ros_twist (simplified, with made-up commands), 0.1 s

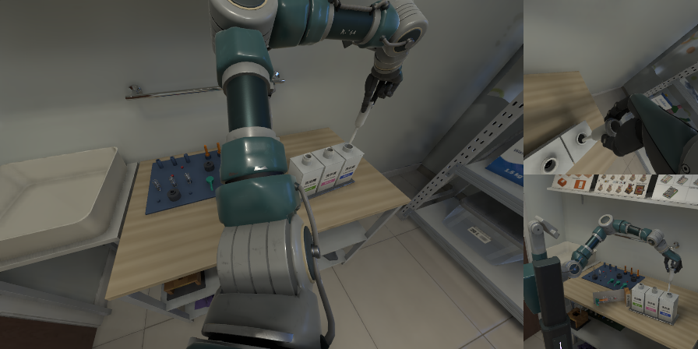R -213 -659 327, 0 1 -100, -56 -83 -1, 20, tips 14 28 124, 23 62 125, 6 64 125, -10 43 56, -22 42 51. Base. Head -84 45. Camera 58 -87 566, 7 -70 -71, -99 -10 0

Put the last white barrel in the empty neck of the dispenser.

twist: {linear: {x: 0.006, y: -0.006, z: -0.084}, angular: {x: -0.14, y: 0.15, z: 0.00}}
gripper: {position: 0.005}
thumb: {thumb_x: 0.000, thumb_y: 0.000, thumb_z: 0.000}
index: {index_x: 0.000, index_y: 0.000, index_z: 0.000}
middle: {middle_x: 0.000, middle_y: 0.000, middle_z: 0.000}
ring: {ring_x: 0.000, ring_y: 0.000, ring_z: 0.000}
little: {little_x: 0.000, little_y: 0.000, little_z: 0.000}
cmd_vel: {linear: {x: 0.000, y: 0.000}, angular: {z: 0.00}}
head: {pan: 0.00, tilt: 0.00}
